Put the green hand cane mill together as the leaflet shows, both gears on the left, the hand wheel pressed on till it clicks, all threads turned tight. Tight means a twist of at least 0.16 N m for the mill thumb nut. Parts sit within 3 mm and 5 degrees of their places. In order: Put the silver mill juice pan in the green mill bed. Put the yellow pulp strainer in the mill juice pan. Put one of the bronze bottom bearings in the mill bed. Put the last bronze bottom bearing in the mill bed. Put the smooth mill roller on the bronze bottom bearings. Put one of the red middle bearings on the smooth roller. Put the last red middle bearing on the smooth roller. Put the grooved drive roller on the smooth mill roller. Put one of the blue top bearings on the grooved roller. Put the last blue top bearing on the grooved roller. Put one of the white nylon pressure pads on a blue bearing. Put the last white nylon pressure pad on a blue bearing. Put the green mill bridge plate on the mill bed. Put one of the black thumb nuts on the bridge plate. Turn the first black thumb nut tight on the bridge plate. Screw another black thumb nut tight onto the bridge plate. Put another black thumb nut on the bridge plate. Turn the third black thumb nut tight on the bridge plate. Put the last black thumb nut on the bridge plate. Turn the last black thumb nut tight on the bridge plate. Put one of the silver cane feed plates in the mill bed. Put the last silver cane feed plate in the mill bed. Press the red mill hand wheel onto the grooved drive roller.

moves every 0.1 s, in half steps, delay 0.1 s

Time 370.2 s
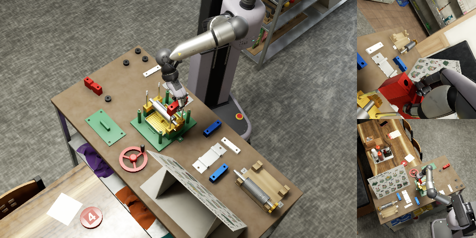C557 R513854496493599488566495425018t510527605i519557608m503558609r490569602e565793543

R500508506494504498500
R503512503
R503514503
R503510503
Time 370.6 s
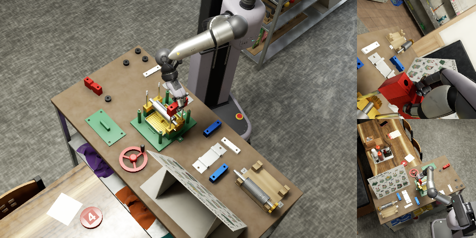C557 R513856496494599486564493424019t510527605i519557608m503558609r490569602e564793543

hold
hold
hold
R502508501
R502518501
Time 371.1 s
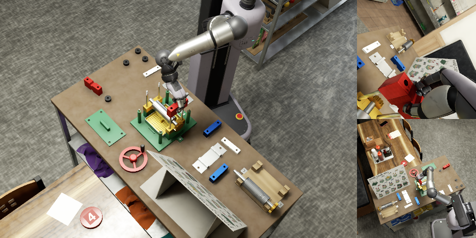C557 R513858496494599486564493424019t510527605i519557608m503558609r490569602e564793542

R502528501
R502532501
R502546501
R503562503
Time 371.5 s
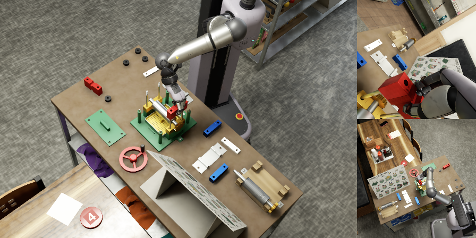C557 R513864496494599486564493424019t510527605i519557608m503558609r490569602e563795540

R500580503
R500588503
R500576503
R503556503
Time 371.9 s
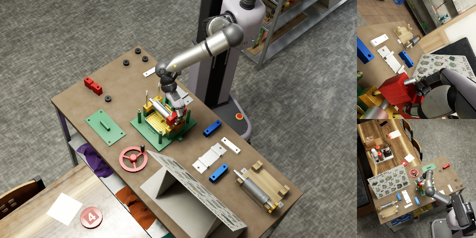C557 R513877496494599486564493424019t510527605i519557608m503558609r490569602e559800535

R503530503
R503512503
hold
hold
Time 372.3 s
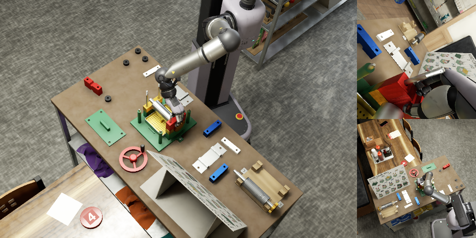C557 R513883496494599486564493424019t510527605i519557608m503558609r490569602e558801534

Rt503493500i500507500m500505500
Rt506478499i501512500m500512500
Rt510477498i499508499m500508498
R500498503t505482498i499507499m500508498
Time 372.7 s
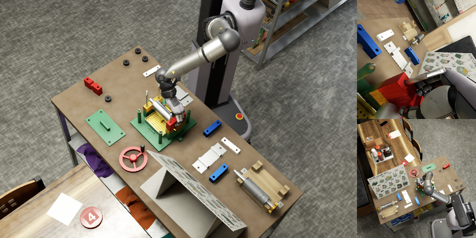C557 R513883496494599486564493424046t518508605i519566607m503567608r490569602e558801534

Rt498493499m500502498
Rt495501500i500501499m500500498
Rt495504500
Ri500499499
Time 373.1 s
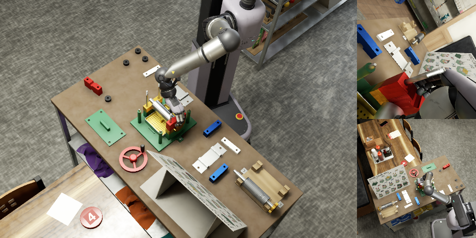C557 R513883496494599486564493424049t514506604i518568606m503568606r490569602e558801534

Rt499503500m500500499
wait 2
R503460500t500502500i500501499m500501500
R503420500
R502386501
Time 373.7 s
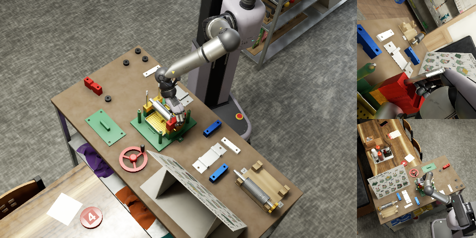C557 R513880496494599486564493424046t513509604i518568605m503568605r490569602e560799536

R498376506500504500500
R473386519502516501500
R446404533502528501500
R418440551503538500500
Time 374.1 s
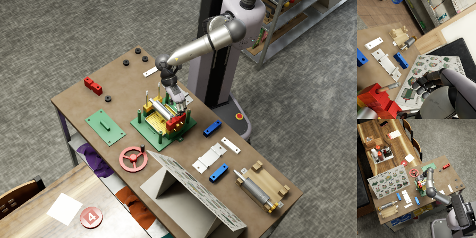C557 R510860498493599486560493420046t513510604i518568605m503568605r490569602e563793542

R398470561503542500500
R389496569503542500500
R386510569502542501500
R386520569502542501500
